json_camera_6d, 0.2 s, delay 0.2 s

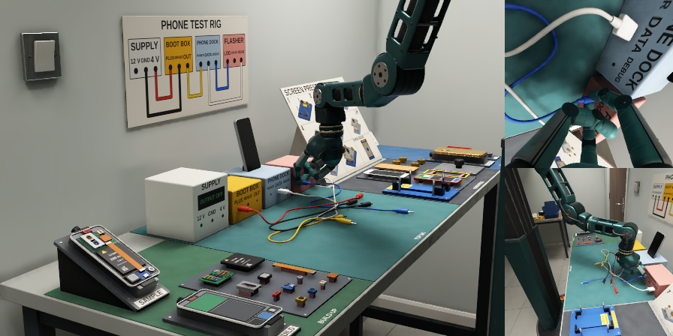R 136 34 1746, -42 72 56, -60 -68 42, 19, tips 0 29 106, 9 5 153, -13 8 155. Base. Camera 454, -1 -98 -22
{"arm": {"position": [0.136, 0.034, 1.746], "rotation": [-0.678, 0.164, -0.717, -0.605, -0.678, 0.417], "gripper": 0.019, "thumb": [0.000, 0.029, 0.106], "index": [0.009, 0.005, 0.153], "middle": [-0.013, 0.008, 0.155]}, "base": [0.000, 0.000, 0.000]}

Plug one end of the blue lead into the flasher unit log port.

{"arm": {"position": [0.135, 0.033, 1.746], "rotation": [-0.677, 0.165, -0.717, -0.605, -0.679, 0.415], "gripper": 0.038, "thumb": [0.000, 0.029, 0.105], "index": [0.020, 0.012, 0.149], "middle": [-0.026, 0.015, 0.155]}, "base": [0.000, 0.000, 0.000]}
